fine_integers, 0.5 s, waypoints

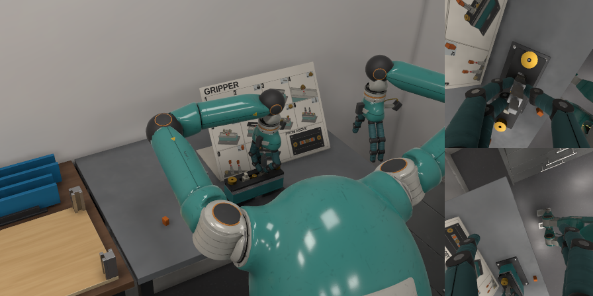R 336 -313 188, -1 0 -100, -98 18 1, 126, tips 0 -75 146, 12 74 147, -12 74 147. L 436 -37 107, 11 0 -99, -90 -43 -10, 6, tips 0 14 145, 12 -15 147, -12 -3 145. Base. Camera -696 543 1060, 76 -30 -57, -37 -93 0
33648,-31333,18755,20139,-24050,-59,12610,0,-7489,14558,1151,7367,14672,-1152,7364,14674,43618,-3693,10681,-26004,16414,-1485,584,0,1398,14463,1152,-1488,14652,-1152,-304,14517,0,0,0

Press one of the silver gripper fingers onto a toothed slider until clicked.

33659,-31358,18746,20139,-24050,-60,12610,0,-7487,14559,1151,7360,14675,-1152,7360,14675,43636,-3621,9851,-25999,16413,-1487,0,0,-1008,13157,1151,1165,13300,-1152,602,14092,46,24,-4
